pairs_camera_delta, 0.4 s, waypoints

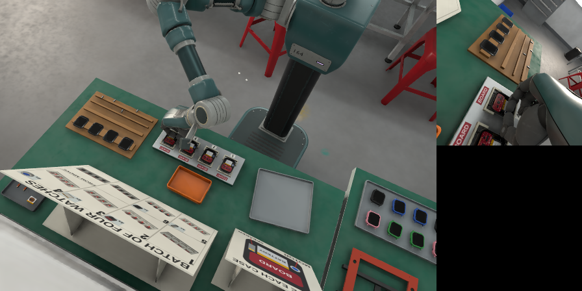R -129 -27 928, -9 48 87, -87 -46 16, 0, tips 17 37 107, 20 53 108, 6 43 69, -10 41 61, -22 40 56. Base. Camera 827, 9 -48 -87

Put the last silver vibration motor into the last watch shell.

position x=+0 y=+1 z=+1 rotation rx=-0.2 ry=+0.4 rz=-0.3 thumb thumb_x=+1 thumb_y=+2 thumb_z=-1 index index_x=+0 index_y=-2 index_z=-1 middle middle_x=+0 middle_y=+0 middle_z=+0 ring ring_x=+0 ring_y=+0 ring_z=+0 little little_x=+0 little_y=+0 little_z=+1 | base forward=+0 left=+0 turn_left=+0.0
